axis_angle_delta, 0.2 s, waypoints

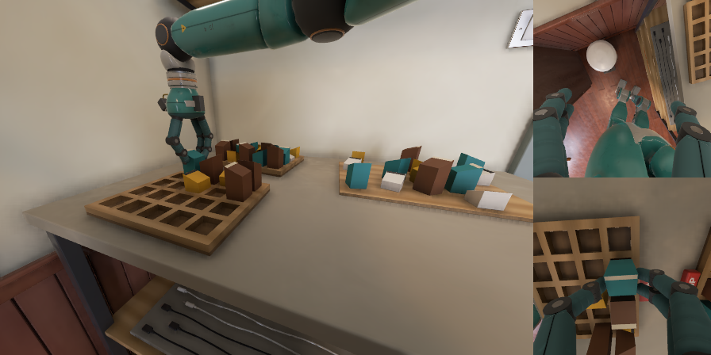R 650 -66 881, 0 0 -100, 67 -74 0, 33, tips 0 -26 145, 12 24 147, -12 25 147. L 300 220 1074, 1 0 -100, 38 -93 0, 126, tips 0 75 145, 12 -74 147, -12 -74 147. Base. Head -26 20. Camera 183 -41 978, 85 -41 -34, -44 -90 0

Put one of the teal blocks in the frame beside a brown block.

right position: -0.1 0.0 -0.5; rotation: 0.02 0.05 -1.00 0.8; gripper: 1.9; thumb: 0.0 0.9 -0.2; index: 0.0 -0.9 -0.2; middle: 0.0 -0.8 -0.2
left position: 0.0 0.0 0.0; rotation: -0.20 0.58 -0.79 0.5
base: 0.0 0.0 0.0
